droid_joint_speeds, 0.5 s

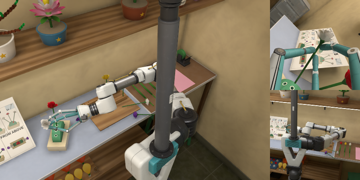R joints 90 35 -84 123 -145 23 -64, 502 224 231, 36 92 -17, 87 -26 43, 15, tips 0 -5 197, 15 10 199, -15 10 200. Torso joints 256. Base. Camera -251 414 1152, 51 -50 -70, -66 -75 5

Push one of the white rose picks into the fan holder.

[-0.02, 0.02, -0.05, -0.04, -0.02, -0.07, -0.03, 0.93, 0.000, 0.000, 0.000, 0.000, 0.000, 0.000, 0.000, 0.000, 0.000, 0.000, 0.000, 0.000, 0.000]
